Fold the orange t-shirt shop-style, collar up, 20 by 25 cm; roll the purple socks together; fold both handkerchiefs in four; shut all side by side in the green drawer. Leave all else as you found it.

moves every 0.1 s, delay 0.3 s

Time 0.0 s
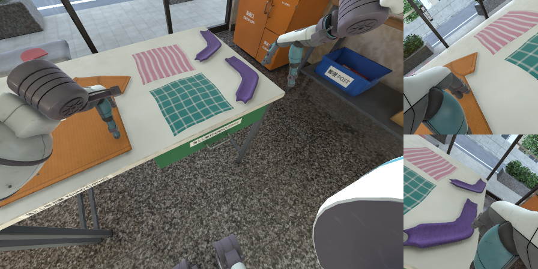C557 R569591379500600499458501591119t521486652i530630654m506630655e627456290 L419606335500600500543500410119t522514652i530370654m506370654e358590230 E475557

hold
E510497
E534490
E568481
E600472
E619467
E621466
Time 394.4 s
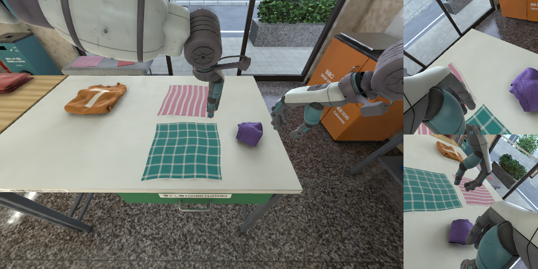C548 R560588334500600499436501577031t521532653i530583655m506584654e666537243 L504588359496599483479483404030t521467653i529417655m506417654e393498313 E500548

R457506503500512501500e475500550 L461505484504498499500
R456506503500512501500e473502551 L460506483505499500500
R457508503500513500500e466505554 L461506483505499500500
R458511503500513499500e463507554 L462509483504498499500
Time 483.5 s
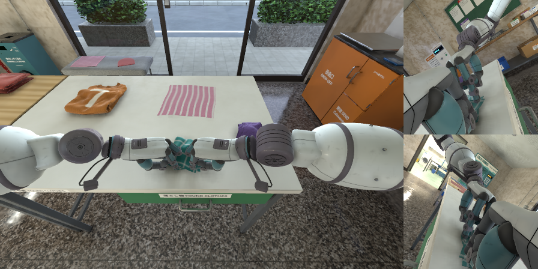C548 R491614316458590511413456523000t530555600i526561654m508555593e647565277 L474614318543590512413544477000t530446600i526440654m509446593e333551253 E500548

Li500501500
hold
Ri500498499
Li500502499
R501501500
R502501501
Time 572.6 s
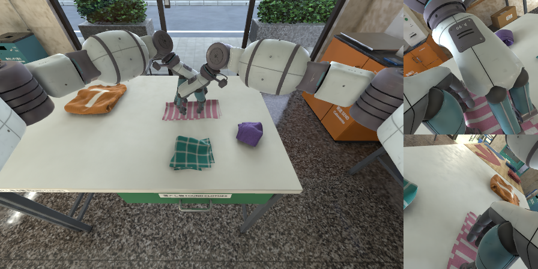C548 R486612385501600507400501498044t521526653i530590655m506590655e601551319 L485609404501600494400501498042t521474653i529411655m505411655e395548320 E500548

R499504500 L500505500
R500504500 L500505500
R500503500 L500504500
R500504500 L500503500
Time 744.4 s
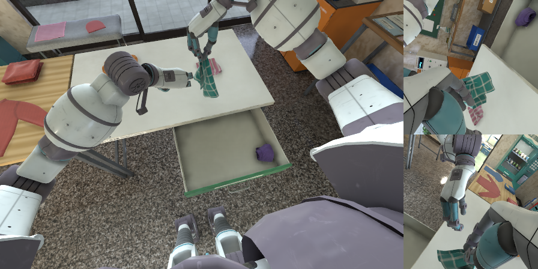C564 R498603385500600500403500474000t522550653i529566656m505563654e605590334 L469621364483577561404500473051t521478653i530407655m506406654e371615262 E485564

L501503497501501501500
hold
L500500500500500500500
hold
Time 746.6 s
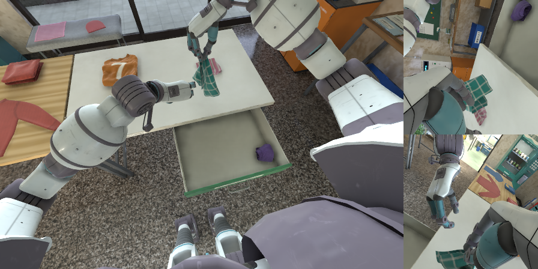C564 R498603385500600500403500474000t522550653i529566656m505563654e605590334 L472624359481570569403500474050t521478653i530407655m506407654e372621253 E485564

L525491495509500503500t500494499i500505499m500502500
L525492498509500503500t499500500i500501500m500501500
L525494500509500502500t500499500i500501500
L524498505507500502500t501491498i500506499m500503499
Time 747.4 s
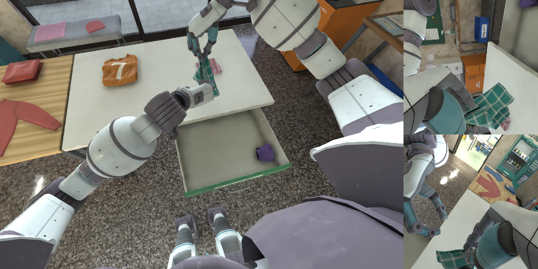C564 R498603385500600500403501474000t522550653i529566656m505563654e605590334 L491618358477550583404500474035t521469653i530415654m506412654e389632257 E485564

L510503508501500500500
hold
L501500501
hold
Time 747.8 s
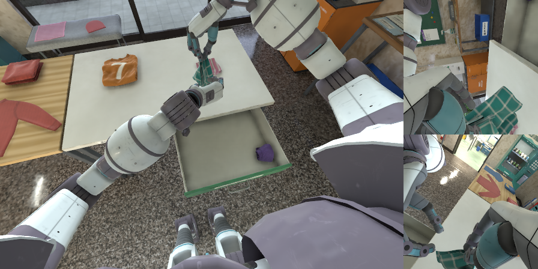C564 R498603385500600500403500474000t522550653i529566656m505563654e605589334 L498620363477547585404500474035t521469653i530414655m506413655e396635260 E485564

hold
L499501503
L498502507
L497503512
L496503514
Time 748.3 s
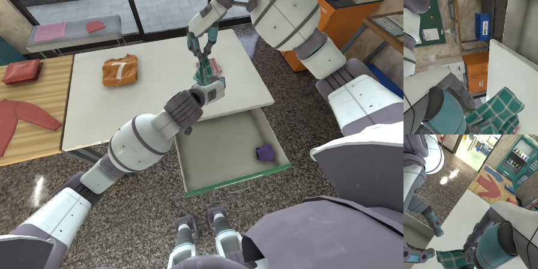C564 R498603385500600500403500474000t522550653i529566656m505563654e605590334 L500620365476547585404500473036t521470653i530414655m506413655e398635261 E485564

L496505514
L496506514
L497507514
L497507513
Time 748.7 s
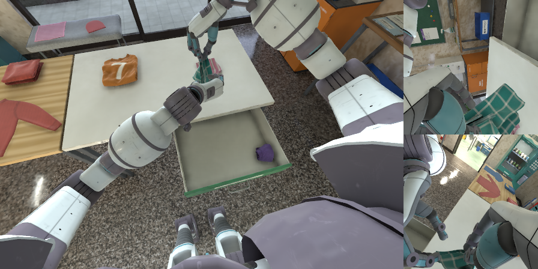C564 R498603385500600500403500474000t522550653i529566656m505563654e605590334 L498621369476547585404500473036t521470653i530414655m506413655e397634263 E485564

L497506510
L498504507
L499502504
hold
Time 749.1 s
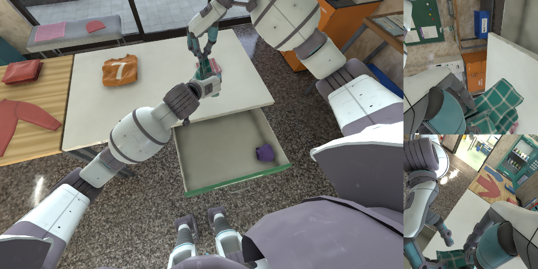C564 R498603385500600500403500474000t522550653i529566656m505563654e605589334 L497624375476547585404500473036t521470653i530414655m506413655e397633264 E485564

hold
hold
hold
Lt500498500i500502500m500502500
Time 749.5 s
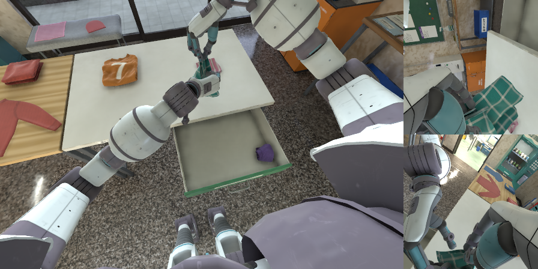C564 R498603385500600500403500474000t522550653i529566656m505563654e605589334 L496625377476547585404500473036t521470653i530414655m506413655e396633265 E485564

Lt500495500i500506500m500505500
Lm500505500
Lt500496500i500506500m500505500
Lt500497500i500506500m500505500
Lt500497500i500506500m500505500
Lt500496500i500506500m500505500
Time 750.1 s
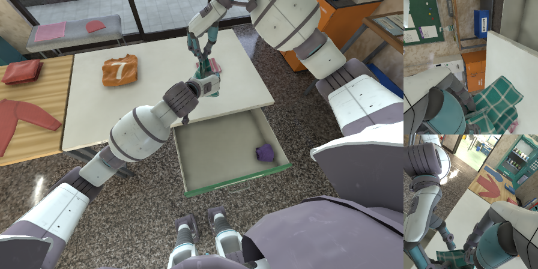C564 R498603385500600500403500474000t522550653i529566656m505563654e605590334 L496625377477547585404500473026t521466653i530419655m506418655e396633265 E485564

Lt500496500i500506500m500505500
Lt500496500i500506500m500505500
Lt500496500i500506500m500505500
Lt500496500i500506500m500506500
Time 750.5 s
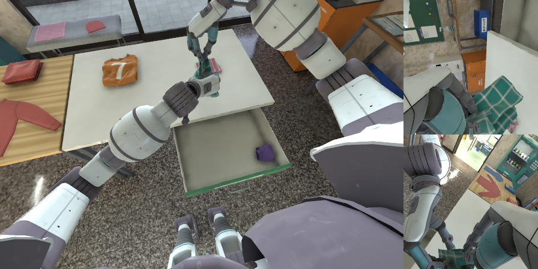C564 R498603385500600500403500474000t522550653i529566656m505563654e605590334 L496625377477547585404500473016t522462653i530426655m506424655e396633265 E485564

Lt500496500i500507500m500506500
Lt500496500i500507499m500506500
Lt500495500m500506500
Lt499495500m500506500
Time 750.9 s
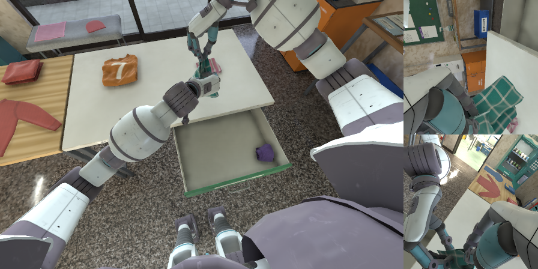C564 R498603385500600500403500474000t522550653i529566656m505563654e605590334 L496625377477547585404500473005t522457653i530433655m506431655e396633265 E485564

Lt500494499
Lt500493498i500506498m500503498
Lt502480493i499515494m501507496
Lt503469487i498522490m501511494
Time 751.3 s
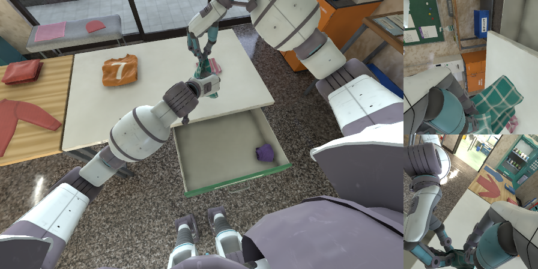C564 R498603385500600500403500474000t522550653i529567656m505563654e605590334 L496625377477547585404500473000t521455654i530436655m506437656e396633265 E485564

Lt504465485i498524489m501512494
hold
hold
hold
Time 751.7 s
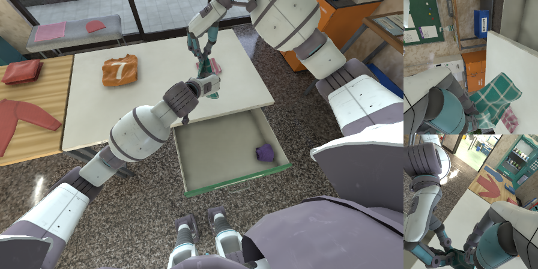C564 R498603385500600500403500474000t522550653i529567656m505563654e605590334 L496625377477547585404500474000t522453653i531438655m506439654e396633265 E485564

hold
hold
hold
hold
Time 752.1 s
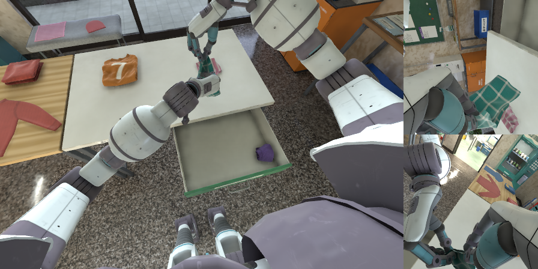C564 R498603384500600500403500474000t522550653i529566656m505562654e605590334 L496625377477546585404500474000t520452653i530439655m505440654e396633265 E485564

hold
hold
hold
hold
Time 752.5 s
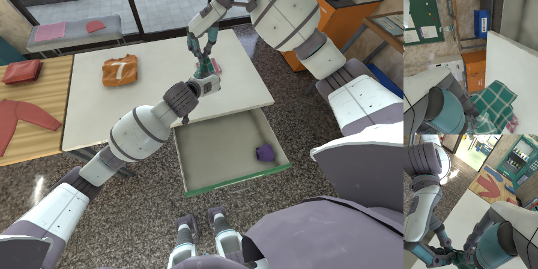C564 R498603384500600500403500474000t522550653i529566656m505562654e605590334 L496625377477546585404500474000t520452653i530439655m505440654e396633265 E485564

hold
hold
hold
hold
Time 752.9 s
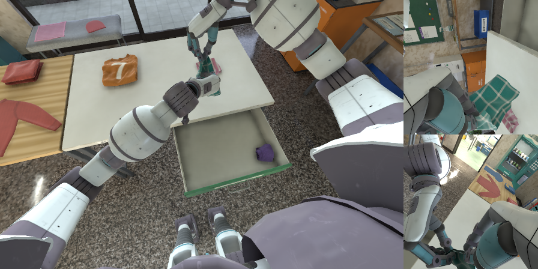C564 R498603384500600500403500474000t522550653i529566656m505562654e605590334 L496625377477546585404500474000t520452653i530439655m505439654e396633265 E485564

hold
hold
hold
hold
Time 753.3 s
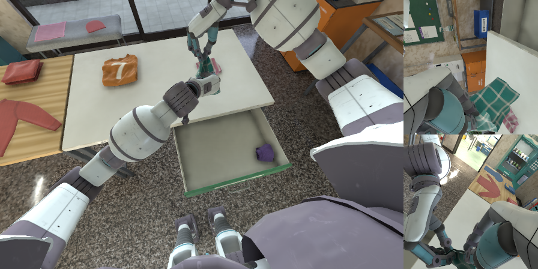C564 R498603384500600500403500474000t522550653i529566656m505562654e605590334 L496625377477546585404500474000t519452653i530439655m505440654e396633265 E485564

hold
hold
hold
hold
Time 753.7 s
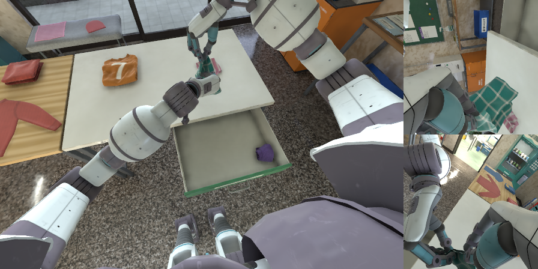C564 R498603384500600500403500474000t522550653i529566656m505562654e605590334 L496625377476546585404500474000t519452653i530439655m505439654e396633265 E485564

hold
hold
hold
hold
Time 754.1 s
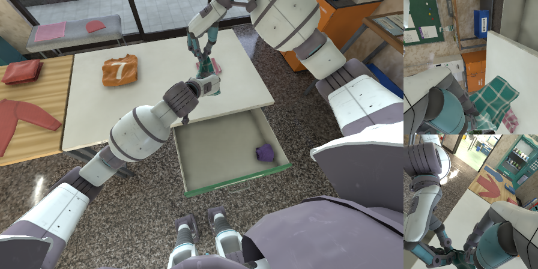C564 R498603384500600500403500474000t522550653i529566656m505562654e605590334 L496625377476546585404500474000t519452653i530439655m505439654e396633265 E485564

hold
hold
hold
R501499500 L501500498499500499500
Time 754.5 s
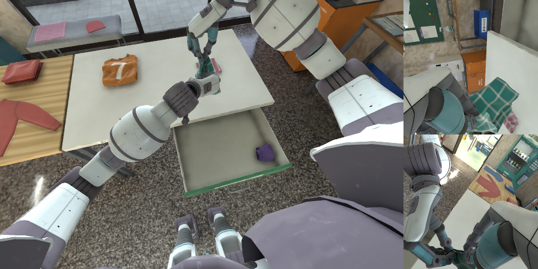C564 R498603384500600500403500474000t522550653i529566656m505562654e605590334 L496625377476546585404500474000t519452653i530439655m505439654e396633265 E485564

R502499499 L502499495498500499500
R503498497 L504498492496500499500
R504498495 L506497489494500499500
R505499493 L508495486492500498500
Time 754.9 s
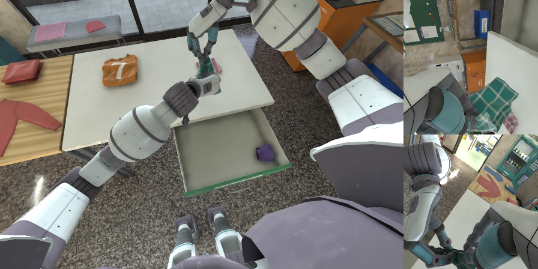C564 R498603384500600500403500474000t522550653i529566656m505562654e605590334 L497625377477547585404500474000t519452653i530439655m505439654e397633265 E485564

R506499491 L510494483491500498500
R507498490 L511492481490500497500
R508498489 L512491479489500497500
R509499488 L513490478487500497500
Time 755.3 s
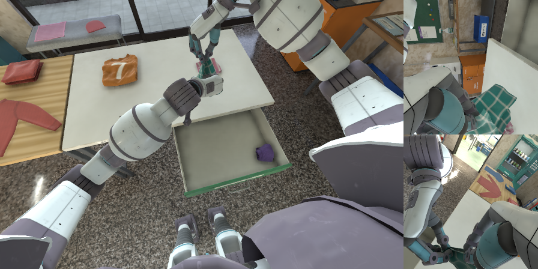C564 R500603382500600500403500474000t522550653i529566656m505562654e607590333 L500623371478555580403500474000t519452653i530439655m505439654e398632266 E485564

R510500488 L514489478486500496500
R510500487i499474488 L514487478486499496500
R510500486 L514486478486499496500
R510500486 L515486478486500497500
